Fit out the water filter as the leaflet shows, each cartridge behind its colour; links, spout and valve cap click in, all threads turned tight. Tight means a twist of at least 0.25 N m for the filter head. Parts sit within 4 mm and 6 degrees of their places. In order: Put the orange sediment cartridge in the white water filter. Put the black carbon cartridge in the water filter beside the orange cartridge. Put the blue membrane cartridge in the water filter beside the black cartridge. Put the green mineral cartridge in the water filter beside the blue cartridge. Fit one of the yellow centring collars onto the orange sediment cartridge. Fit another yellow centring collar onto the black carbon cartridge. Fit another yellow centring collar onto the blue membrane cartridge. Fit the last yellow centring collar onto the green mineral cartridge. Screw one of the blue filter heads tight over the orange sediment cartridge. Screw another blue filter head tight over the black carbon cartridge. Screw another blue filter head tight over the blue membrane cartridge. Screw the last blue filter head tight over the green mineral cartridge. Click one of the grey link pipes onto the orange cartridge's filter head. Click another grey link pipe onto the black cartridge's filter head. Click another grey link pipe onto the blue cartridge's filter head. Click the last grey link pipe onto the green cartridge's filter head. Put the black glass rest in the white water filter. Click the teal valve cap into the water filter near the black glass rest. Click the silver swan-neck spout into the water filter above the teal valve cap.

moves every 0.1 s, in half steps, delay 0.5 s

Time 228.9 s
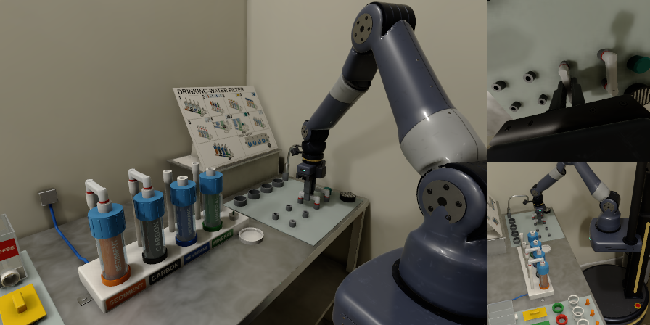C518 R556600457499600500567501574012e572478405

R418432447
R410442443
R407452442500500500500
R403454441
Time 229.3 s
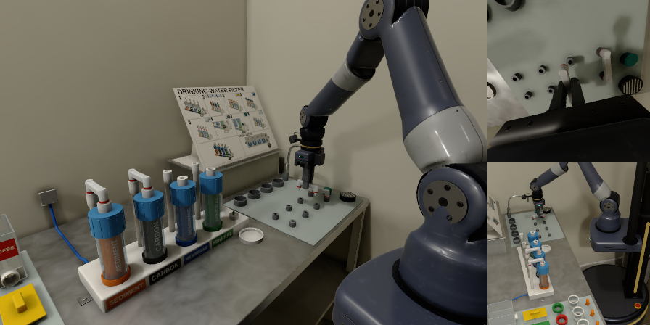C518 R550585454499600500567500574012e572470394

R405458440
R405456440
R403456441
R406456442
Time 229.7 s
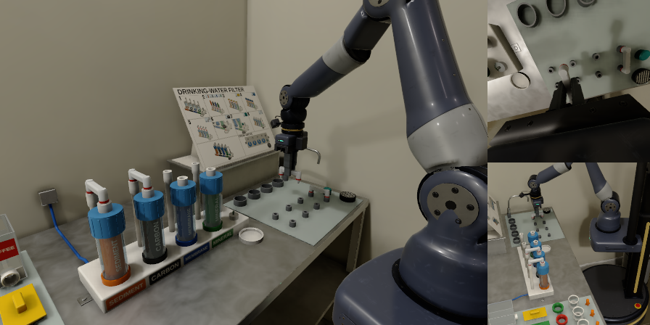C518 R533573443499600500567500574012e569466385

R403456441
R405458440
R405458440
R405456440
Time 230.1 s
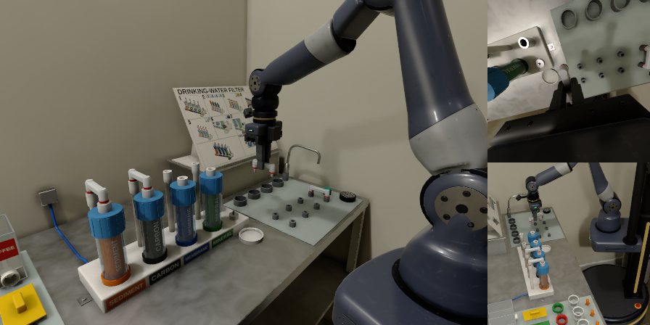C518 R512563430500600500567500574012e563464376

R405460440
R405466440
R413482444
R426500453
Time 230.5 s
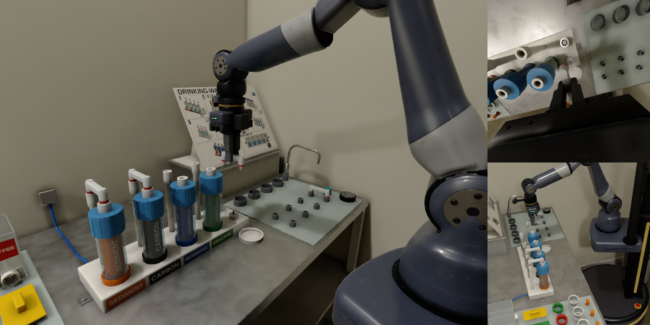C518 R490554417500600500567500574012e556465372

R453516471
R479526486
R494518496
hold
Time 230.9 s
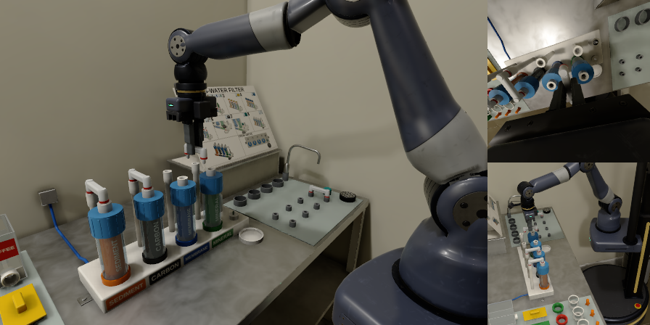C518 R468546404500600500567500574012e545469368

hold
hold
hold
R504498501
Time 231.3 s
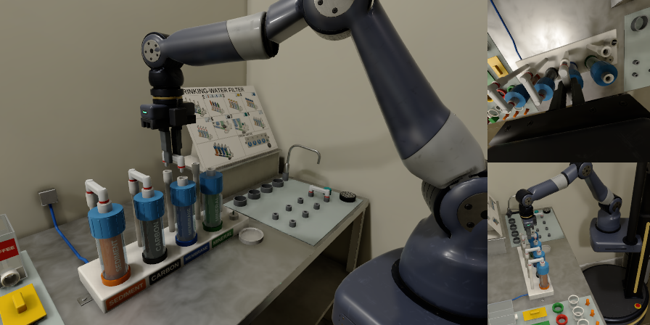C518 R459550398500600500567500574012e537474368

R507498502
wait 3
R502508499
R502518499
R502522499
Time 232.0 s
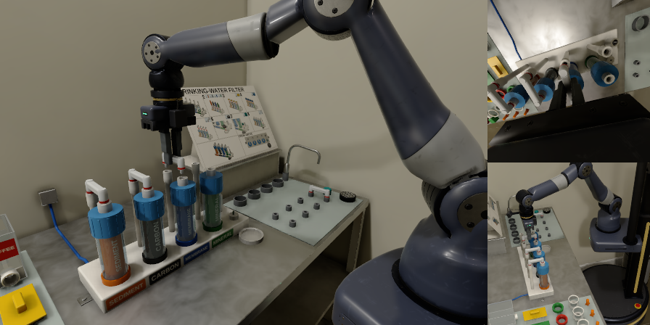C518 R459550398500600500567501574012e537474368

R502524499
R502526499
R502524499
R502532499
R502542499
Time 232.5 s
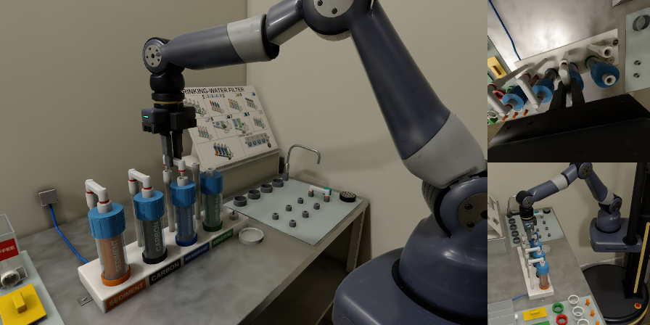C518 R459552398500600500567501574012e536475368

hold
R502542499
hold
hold
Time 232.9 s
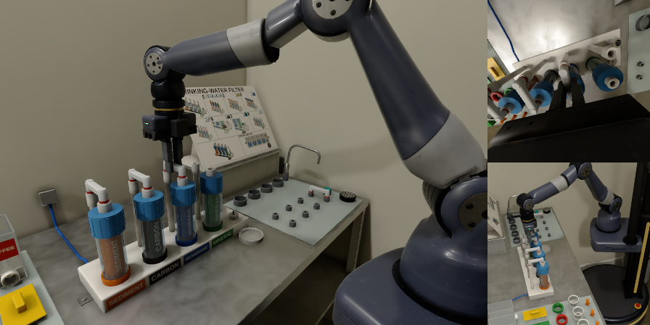C518 R459555398499600500567501574012e536475368

R502526499
R502512499500500500500
R502504499
R502496499
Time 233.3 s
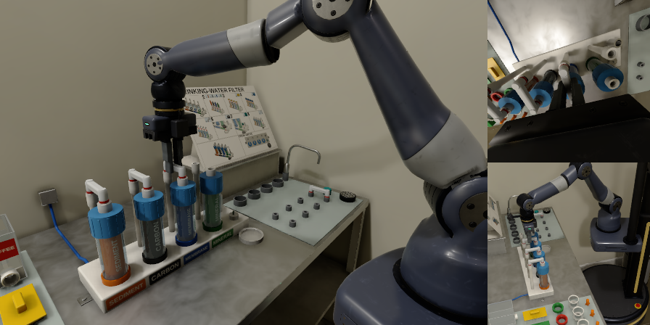C518 R459555398499600500567501574012e535475368

hold
hold
R502494499500500500516
hold
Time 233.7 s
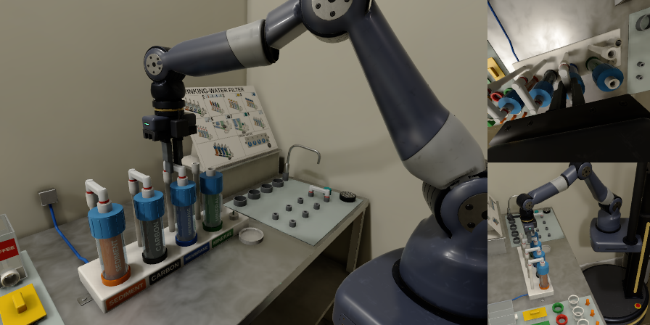C518 R459555398499600500567501574012e536475368

hold
hold
R504498499
R504482499
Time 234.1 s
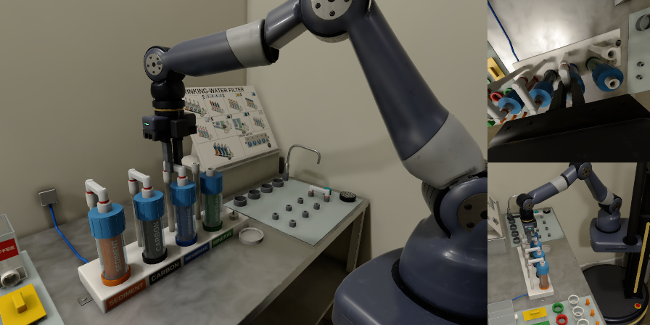C518 R459555398499600500567501574013e536475368

R505464503
R521444514
R545438528501500502503
R571464544
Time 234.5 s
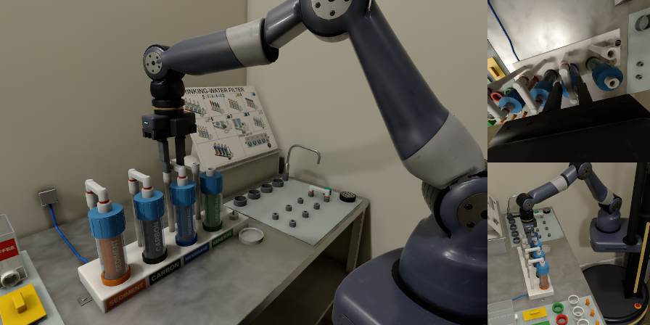C518 R459555398499600500567501574028e536475368

R590500557
R598524563503500501500
R598536563
R598542561503500501500
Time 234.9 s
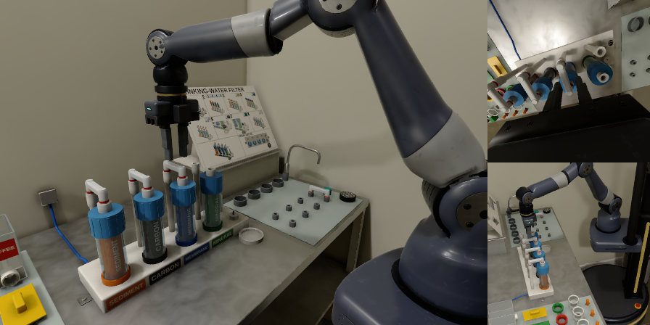C518 R462546401499600500567501574028e538473368

R596542561503500501500
R596540561503500503500
R596542561
R598542563503500501500
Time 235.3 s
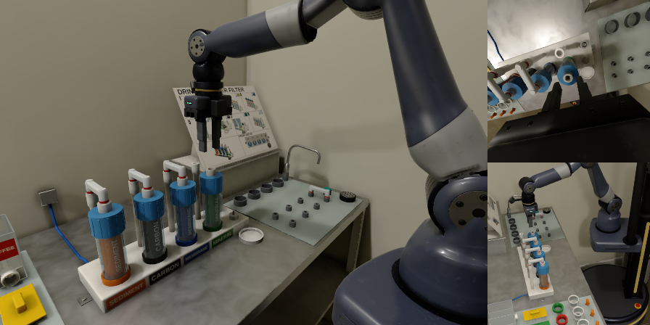C518 R482547413497600501567501574031e551466369

R596544563503500501500
R596544563503500503500
R594542562
R595542560503500501500
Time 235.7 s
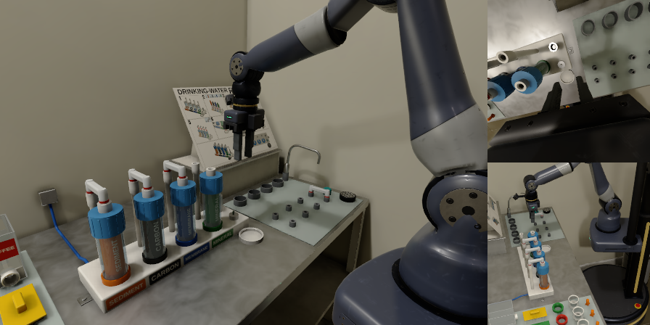C518 R502556427495600503567501574031e560463372

R596542561504500501500
R596542561504500501500
R596542563503502501500
R596544561503502501500
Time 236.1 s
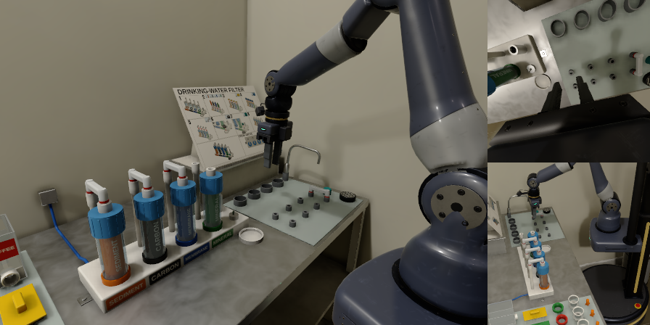C518 R524566441493600504567501574031e567463378

R593546560503500501500
R584544553503500501500
R570540547
R550536532
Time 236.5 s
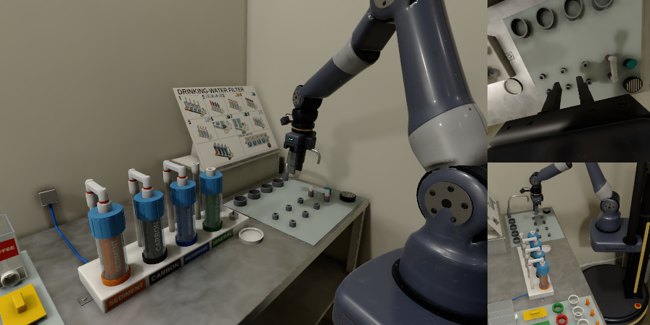C518 R544576455492599506567501574031e573466387

R529528518
R513514506502500499500
hold
hold
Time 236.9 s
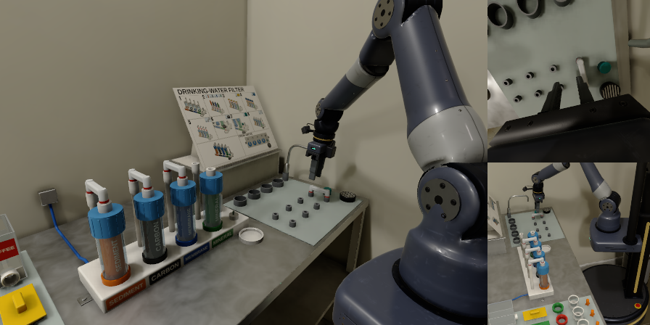C518 R565587468491599508568501574031e581473401

hold
hold
hold
R497498499
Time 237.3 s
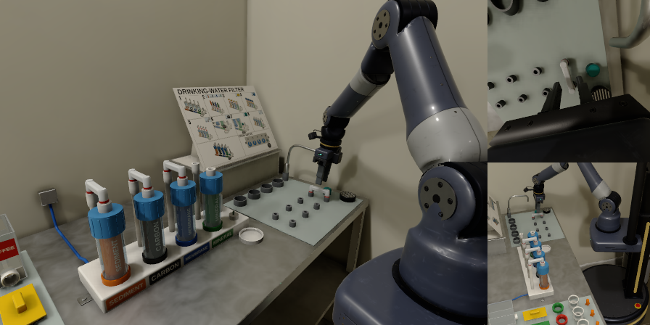C518 R569591471491599508567500574031e583476404

hold
R499500498
hold
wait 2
R498510501
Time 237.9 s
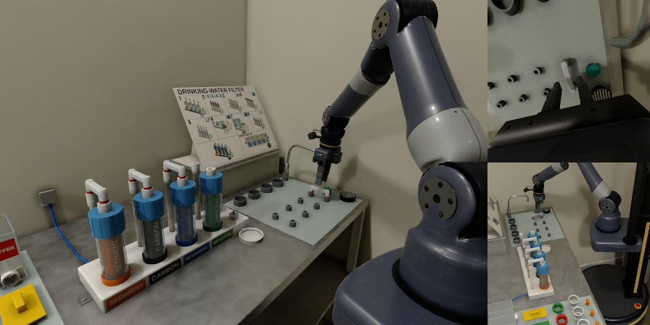C518 R569591471491599508567500574031e583476404

R495522504
R495532504
R498536501
R501530497
R501522497
hold
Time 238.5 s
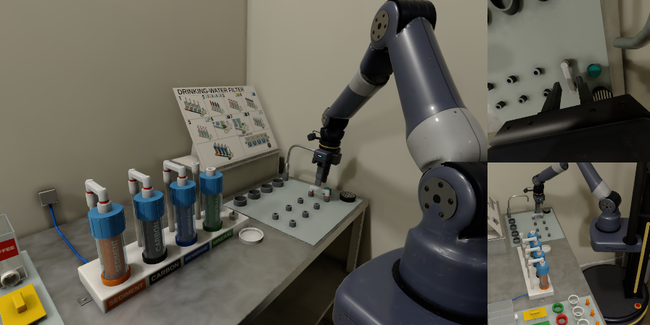C518 R569592471491599508567500574031e582476405

R500502500
R500500500500500500468
hold
R501498497
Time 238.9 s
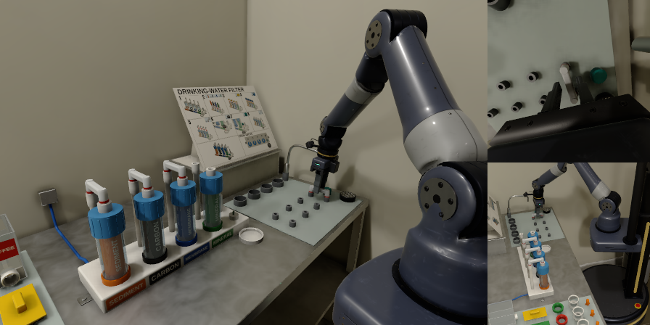C518 R568600471491599508568500574031e581480409

hold
hold
hold
hold
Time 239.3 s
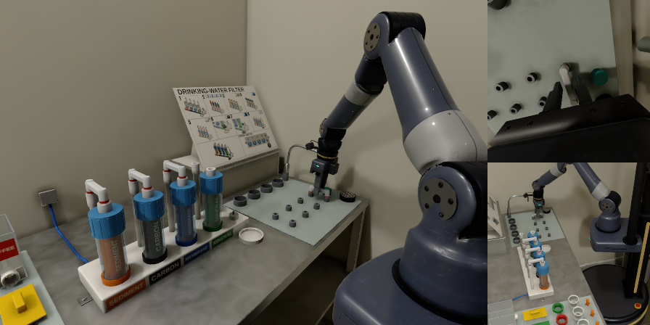C518 R568601472491599508568500574023e581481409

hold
R502482499
R497462497
R479446486
R457436472
R433434456
R413438446
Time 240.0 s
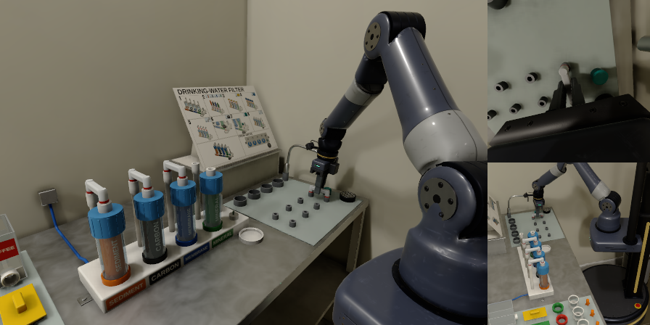C518 R568600471491599508567500574012e581480409

R403444441
R403448441
R402448439
R400450438
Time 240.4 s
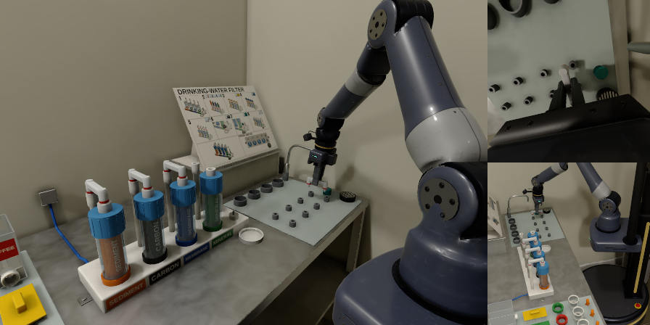C518 R563590469491599508567500574012e580475402

R402452439
R402450439
R401448440
R401450442
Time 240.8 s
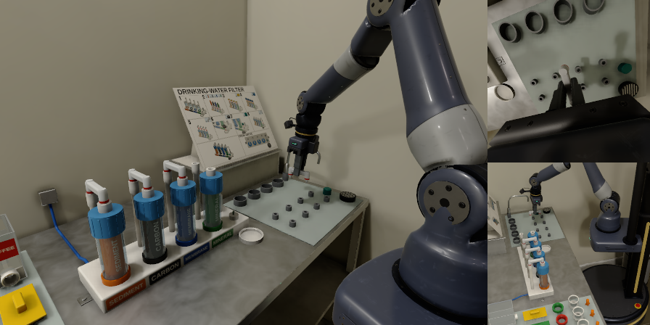C518 R543577456491599508567500574012e573467389

R401450440
R401450440
R403452441
R403456441
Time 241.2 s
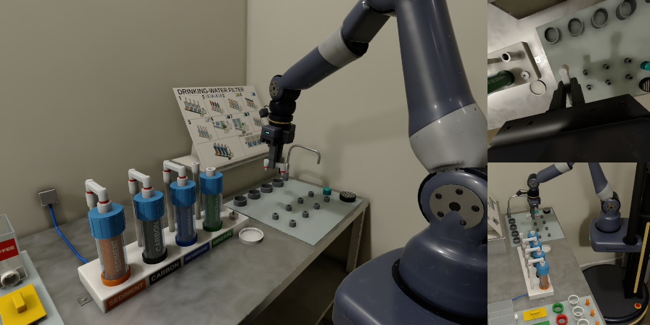C518 R520566443491599508567500574012e567464379

R408464444
R418476449
R442496464
R469514481
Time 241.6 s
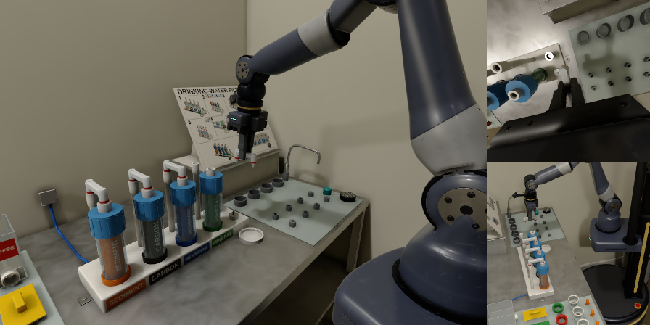C518 R498555429491599508567500574012e561463372

R489512493
hold
R502498499
hold
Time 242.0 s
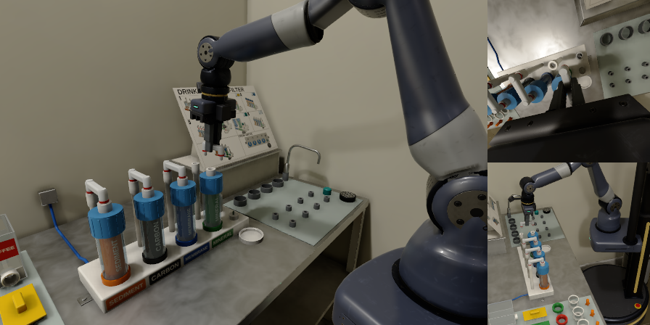C518 R478547417491599508567500574012e552466370

hold
hold
R504498501
R505498503
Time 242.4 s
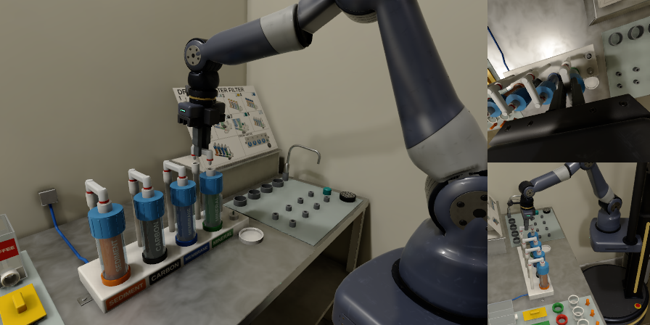C518 R473550414491599507567501574012e549467370

R505498503
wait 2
R502512499
R502526499
R504532499
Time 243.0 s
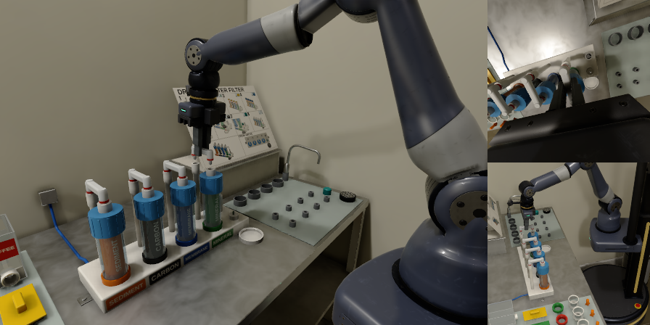C518 R473550415491599507567501574012e549467370

R504532499
R502532499
R504536499
R504538499
hold
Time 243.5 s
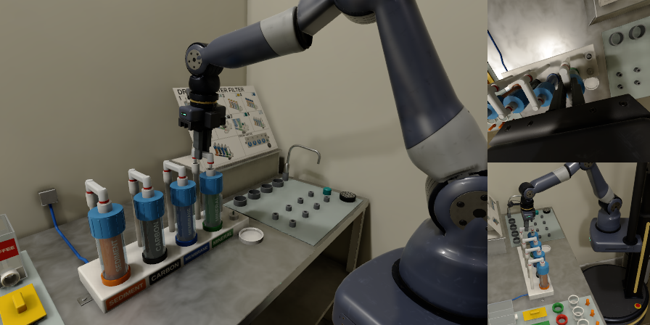C518 R473553415491599507567501574012e548468370

hold
R504524499
R502510499
R504502499500500500500
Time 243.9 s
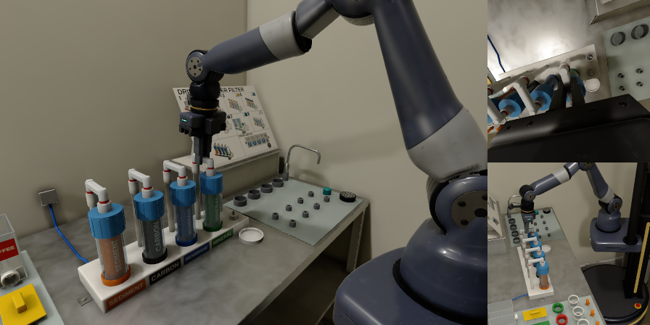C518 R473555415490599508567501574012e547468371

R504496499
R504494499
hold
hold
R504498499
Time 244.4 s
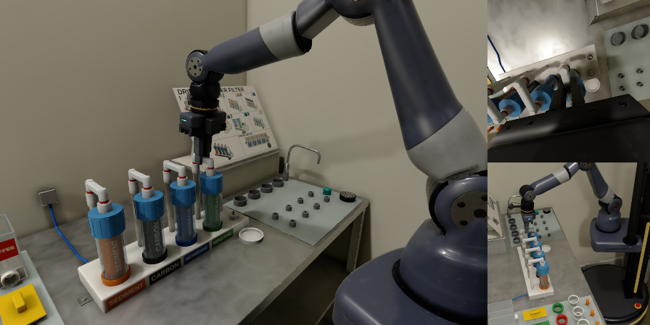C518 R473555415491599508567501574012e548468370

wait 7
R502498499500500500516
hold
hold
hold
R504494501
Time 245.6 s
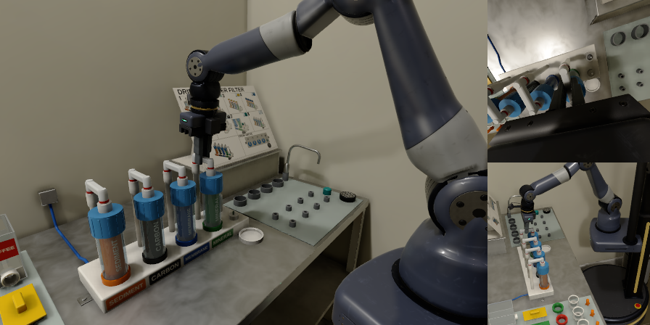C518 R473555415490599508567501574012e548468370

R504476499
R507456502
R526440510500498500500
R554442523500498500540
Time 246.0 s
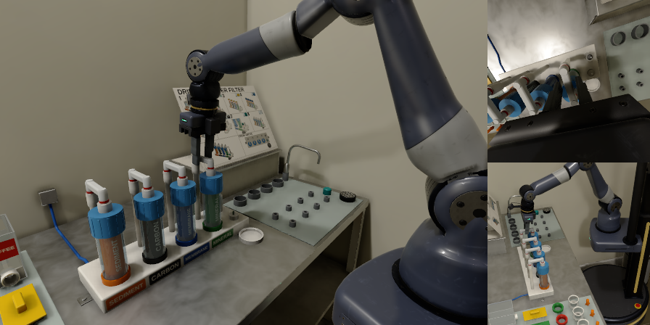C518 R473555415491599508567501574028e548468370

R583472536499496498540
R603510546499496496539
R609534551499494498500
R606544548499494498500
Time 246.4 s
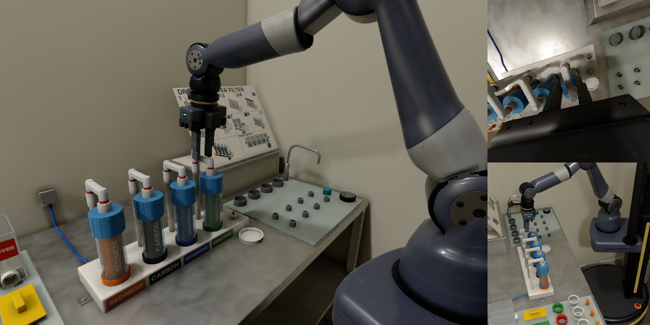C518 R474549415491599508567501574028e551466369

R606546548499494496500
R606546548499494496500
R603546546499492496500
R606548548499492496500
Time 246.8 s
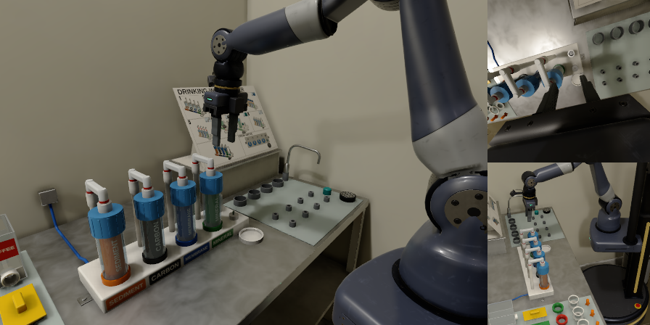C518 R490545422491599507565500576049e560462369

R603548546499492496500
R606548548499492496500
R603546546499494496500
R606548548499494496500
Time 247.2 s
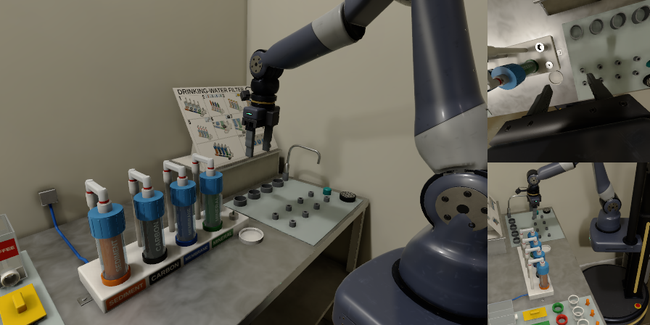C518 R516556434493600505561500579070e569461373

R606548548499492496500
R606548548499492496500
R604548548499492496500
R601548547499494496500
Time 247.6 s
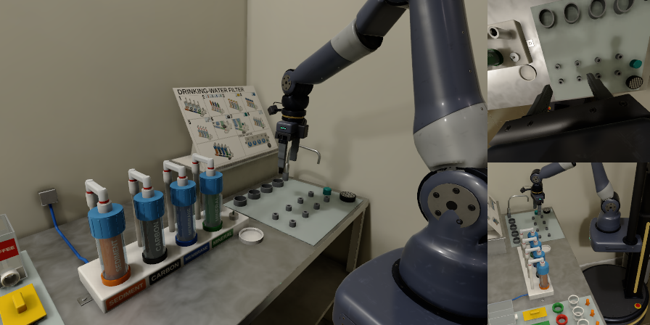C518 R536565443494600504556500583070e573462378

R601548547499494496500
R601548545499494498500
R593548541499496498500
R576546534499496498500
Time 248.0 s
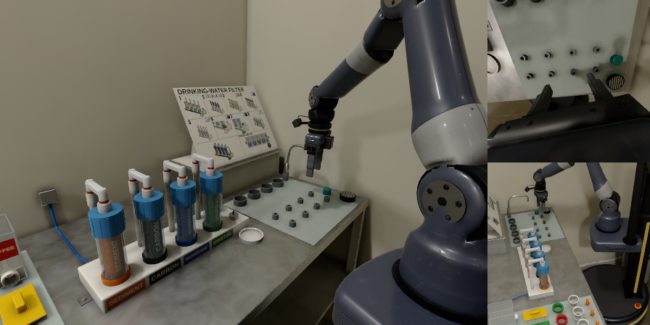C518 R559576454496600502552500586070e579466388

R550538524
R527528512
R512514505501500497500
hold
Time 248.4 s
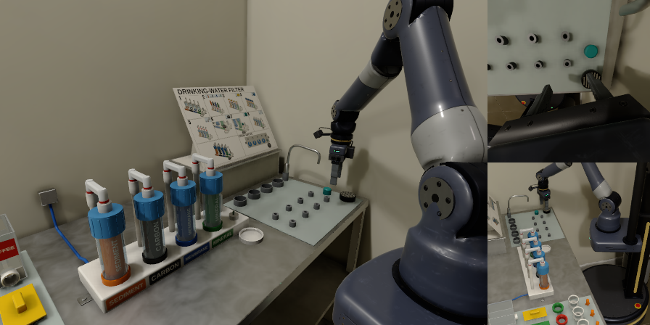C518 R582587464498600501547500588070e587473401

hold
hold
hold
R499498498
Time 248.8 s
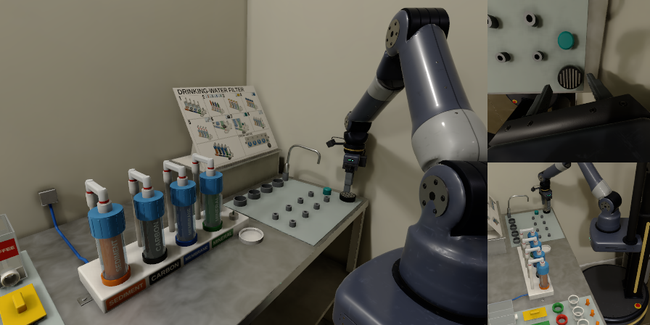C518 R594596470498600500546501589070e592479408

R497498497
hold
hold
R500502500
R500516500
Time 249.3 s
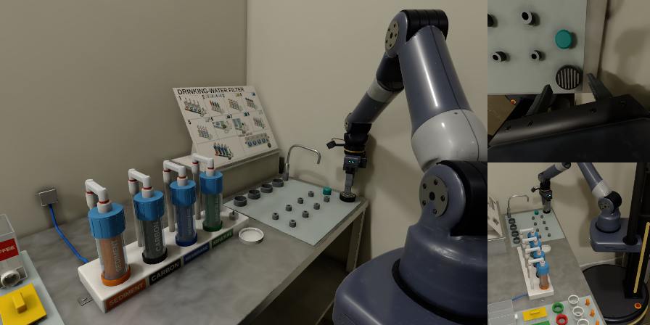C518 R594596470499600500546500589070e592480409

R500530500
R501532497
R501526497
R500514500
